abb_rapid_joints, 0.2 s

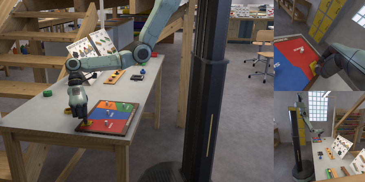R joints -9 22 66 37 -89 -82, 557 207 35, -10 0 -100, -3 100 0, 2, tips 20 41 148, 22 68 150, 8 54 76, -13 52 67. Torso joints 817. Base. Camera 473 1267 585, -14 -92 -36, -99 15 0
MoveAbsJ [-9.2,22.4,65.8,37.5,-88.6,-81.9], vmax, fine, tool0;
g_MoveTo 1.7;
Set_thumb [19.9,40.5,148.2];
Set_index [21.6,68.5,150.3];
Set_middle [8.1,54.2,75.9];
Set_ring [-13.5,52.2,67.2];
Set_torso [816.7];
Set_base [0.0,0.0,0.0];

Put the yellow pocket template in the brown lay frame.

MoveAbsJ [-8.7,20.2,68.5,38.7,-86.6,-83.9], vmax, fine, tool0;
g_MoveTo 0.0;
Set_thumb [21.2,49.4,145.9];
Set_index [23.0,59.8,147.6];
Set_middle [8.1,54.2,75.8];
Set_ring [-13.5,52.3,67.2];
